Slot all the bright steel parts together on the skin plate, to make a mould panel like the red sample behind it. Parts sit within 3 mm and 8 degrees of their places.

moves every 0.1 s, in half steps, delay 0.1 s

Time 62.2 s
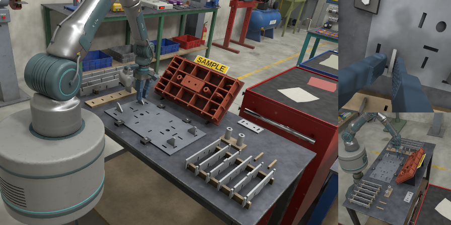C529 R481666570500600500431500427015e453526516

R479400519500514500500
R462414536500526500500
R448446548498534500500
R440472555498538500500
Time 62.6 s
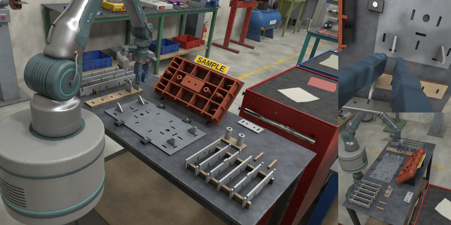C529 R476646576500600500422500437015e446519511

R439492557500540500500
R439496557502542500500
R440498555502542502500
R440498555502540502500
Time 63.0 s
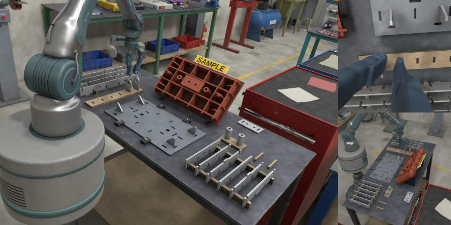C529 R463645588500600499407500463015e440522517

R441498557500540500500
R439498557500540500500
R441498557502540500500
R440498555502540500500
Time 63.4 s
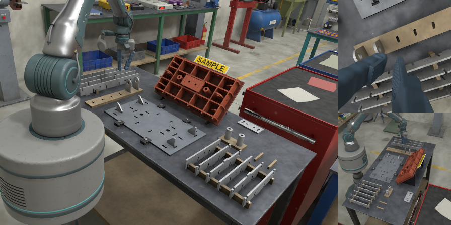C529 R450645601500600499400500492015e434528525

R440498555502540502500
R440498555502540502500
R442498555502540500500
R440498555502540500500
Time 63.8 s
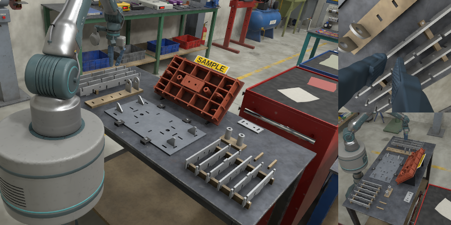C529 R437645613500600499402500522015e428535532

R440498555502540500500
R442498555502540502500
R442506555502540502500
R442520553502540500500
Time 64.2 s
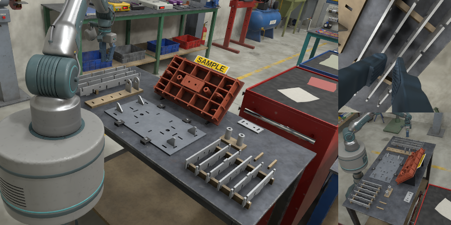C529 R425645625500600499413500550015e422545539

R452546544502534500500
R463564532502524500500
R483568517502512502500
R494558504502504502500
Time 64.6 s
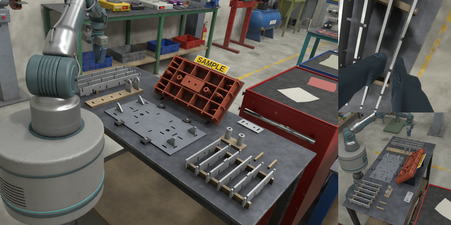C529 R415656634500600499426501568015e418559546

R500532498
R500510496502500500500
hold
hold
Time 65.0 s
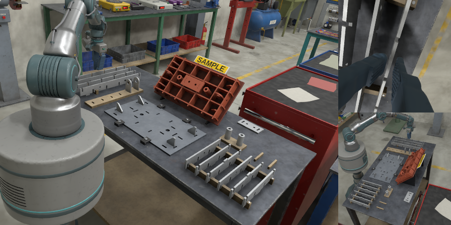C529 R415662635500600500427500569015e418561547

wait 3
R502496496
hold
R502496496
R502496496
hold
hold
R502508498
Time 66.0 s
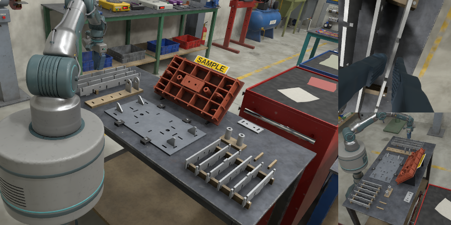C529 R415662635500600500427500568015e418560547

R504522498
R504536498
R502542496
R502538494
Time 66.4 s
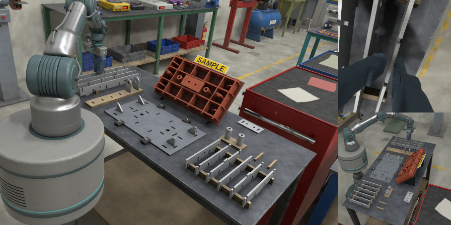C529 R416669635500600500427500568015e418565548

R502528494
R502514496
hold
hold
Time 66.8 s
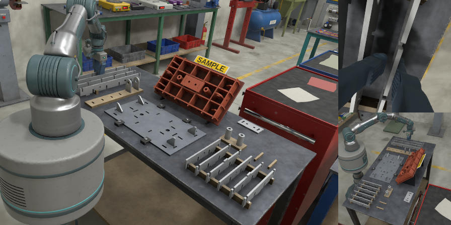C529 R416674634500600500427500568015e418567549

R502496496500500500485
hold
hold
R500496498
hold
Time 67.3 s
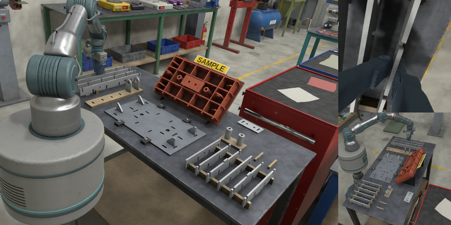C529 R416674634500600500427500568005e418567549

hold
R500478498
R500458498
R502426498
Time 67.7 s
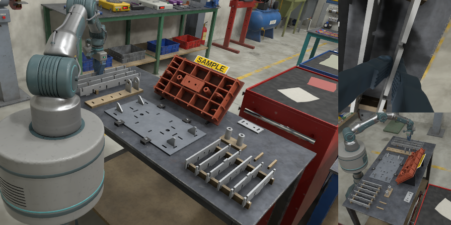C529 R416671634500600500427500568005e418565548

R506406490502498500500
R518406463502488500500
R533426432500476500500
R546456410498470500500
